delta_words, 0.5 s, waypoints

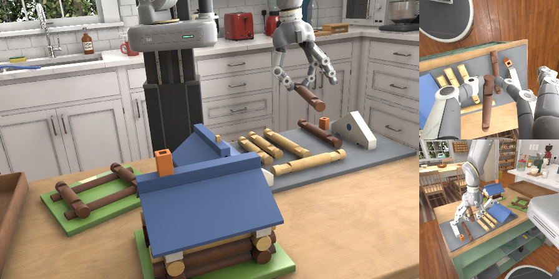R 239 243 1031, 11 99 0, 99 -11 7, 18, tips 0 -22 175, 30 106 171, 0 20 178, -30 95 176. Base. Camera 410, -3 36 93, 100 7 0

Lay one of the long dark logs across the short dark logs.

R left 117 near 51 tipnear 1 cw 14 close 15t500524488i500495503m500460479r500500500 B500500500
